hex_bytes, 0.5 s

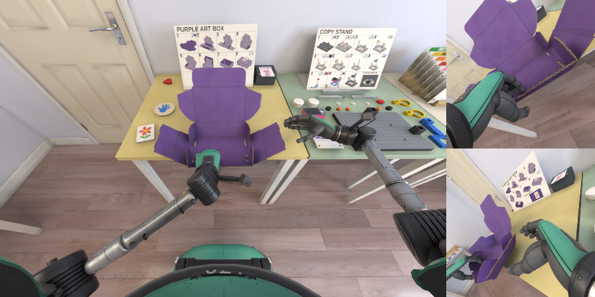R 270 423 410, -95 23 -20, -22 -4 98, 84, tips 15 -3 124, 21 97 126, 4 97 125, -13 97 122, -28 96 106. L -30 490 287, 0 97 24, 2 24 -97, 39, tips 15 -20 124, 21 -73 126, 4 -74 125, -13 -74 122, -27 -76 110. Base. Head 0 45. Camera 1278, 0 80 61, 100 0 0

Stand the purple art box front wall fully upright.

800800800800800800203800800800800800800800800800800800800800800800800800800800800800C858017968007FE89D80380087D8008008748007FF850800800800800800800
